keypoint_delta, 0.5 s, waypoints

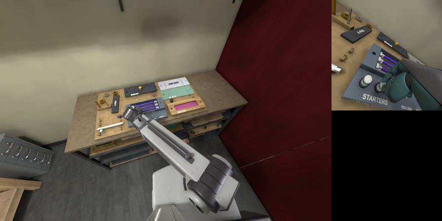R -238 752 503, 0 100 -1, -3 1 100, 3, tips 14 41 120, 23 58 122, 6 59 124, -8 30 73, -18 31 65. Base. Camera 1658, 0 80 60, 100 0 0

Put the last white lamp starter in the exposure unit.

R483471495509499472490500528t501482502i501512501m500512500r500502505l500501505 B500500500
